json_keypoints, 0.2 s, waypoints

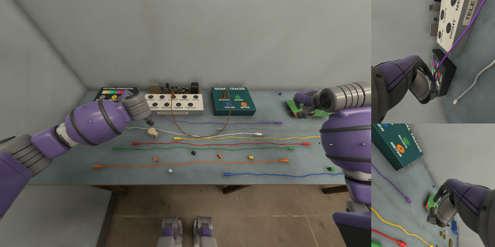R 487 -479 932, 0 -50 -86, 100 0 0, 8, tips 18 31 106, 18 64 107, 7 43 75, -10 40 66. L 521 291 910, 3 79 -61, -100 5 1, 1, tips 18 -34 107, 19 -56 108, 6 -44 63, -10 -42 56. Base. Head 0 55. Camera 150 2 1325, 57 0 -82, 0 -100 0
{"right": {"points": [486.8, -419.2, 1036.1, 473.1, -479.5, 932.3, 500.9, -479.4, 932.3], "thumb": [17.5, 30.6, 106.2], "index": [17.8, 63.8, 107.2], "middle": [6.6, 43.1, 74.6], "ring": [-9.9, 40.0, 66.2]}, "left": {"points": [516.8, 196.2, 983.5, 510.2, 291.4, 910.0, 531.6, 290.4, 909.9], "thumb": [17.6, -33.8, 106.9], "index": [18.5, -56.1, 107.8], "middle": [6.3, -44.4, 63.0], "ring": [-10.0, -42.1, 55.9]}, "base": [0.0, 0.0, 0.000], "head": [0.002, 0.960]}

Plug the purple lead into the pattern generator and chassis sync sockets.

{"right": {"points": [486.2, -421.0, 1035.2, 472.4, -481.1, 931.2, 500.5, -481.0, 931.3], "thumb": [17.5, 30.7, 106.2], "index": [17.6, 63.8, 107.1], "middle": [6.6, 43.2, 74.8], "ring": [-9.9, 40.0, 66.3]}, "left": {"points": [516.8, 194.5, 983.9, 510.8, 289.8, 910.6, 531.0, 288.8, 910.4], "thumb": [18.4, -44.8, 101.5], "index": [20.0, -47.3, 102.5], "middle": [6.3, -44.4, 62.9], "ring": [-10.0, -42.1, 55.8]}, "base": [0.1, -1.3, 0.000]}
